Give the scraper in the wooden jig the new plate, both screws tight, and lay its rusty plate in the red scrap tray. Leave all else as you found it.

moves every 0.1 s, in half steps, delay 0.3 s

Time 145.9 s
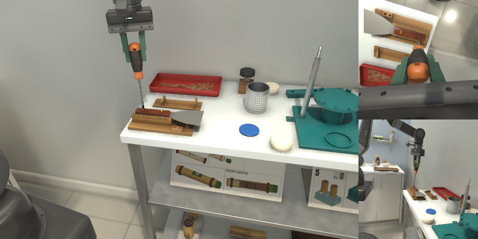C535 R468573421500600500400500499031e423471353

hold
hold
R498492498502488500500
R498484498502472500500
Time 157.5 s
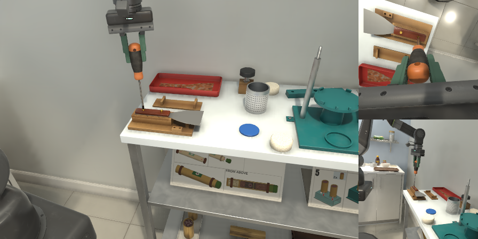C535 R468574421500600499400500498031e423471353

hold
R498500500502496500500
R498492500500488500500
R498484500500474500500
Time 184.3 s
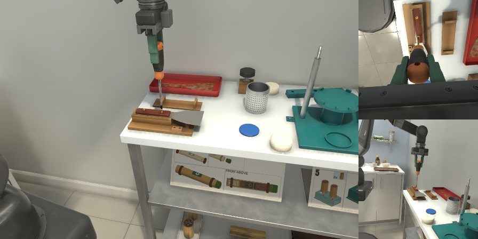C535 R483572416500600500524500597031e429472354

R498506498500548500500
R497502495500590500500
R497502495500610500500
R496502497500616500500
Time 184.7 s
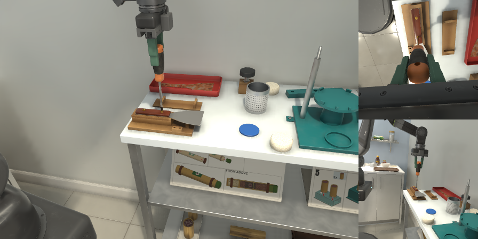C535 R483573416500600500531500595031e429472354

R496500497500616502500
R496496497500616500500
R496496499500616500500
R496496499500616500500
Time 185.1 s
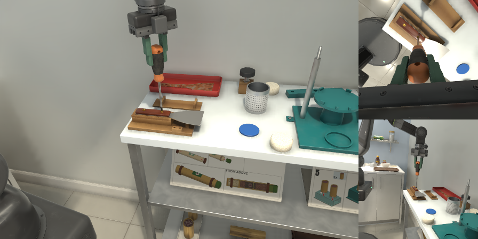C535 R482573416500600500590500543031e429472354

R496500499500614500500
R496502499500614500500
R496502499500614500500
R498502500500616500500
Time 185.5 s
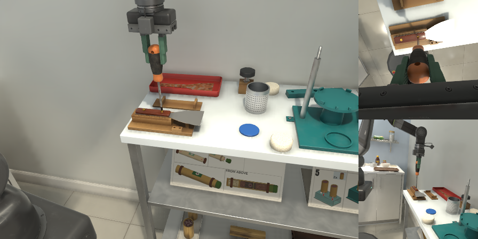C535 R482573416500600500591500458031e428472354

R498502500500616500500
R498502502500614500500
R500502502500614500500
R500502500500616500500
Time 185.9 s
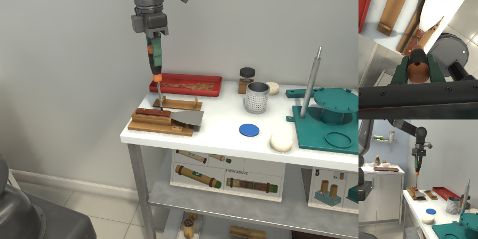C535 R481574416500600500527500404031e428472354

R500502500500616500500
R500502500500614500500
R500502498500614500500
R500502498500616500500
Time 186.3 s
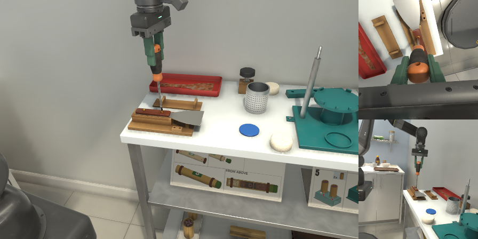C535 R482574417500600500444500417031e428472354

R500502498500616500500
R500502498500608500500
R500502498500566500500
R498502498500524500500
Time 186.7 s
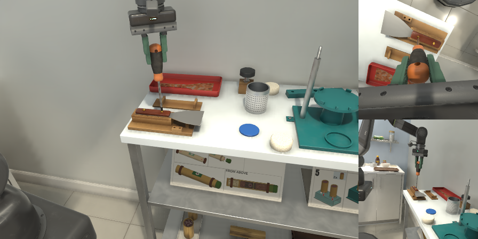C535 R482574417500600500401500489031e429472354

hold
R498502498
R498500498500496500500
R498492498500486500500
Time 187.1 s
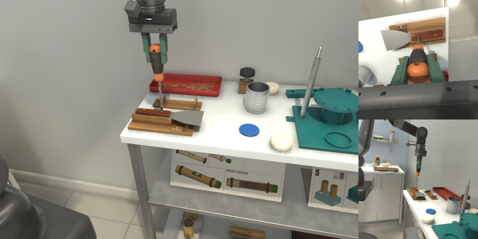C535 R482574417500600500404500529031e429472355

R498484500498474500500
R498486500498452500500
R498494500500430500500
R496498497502408500500
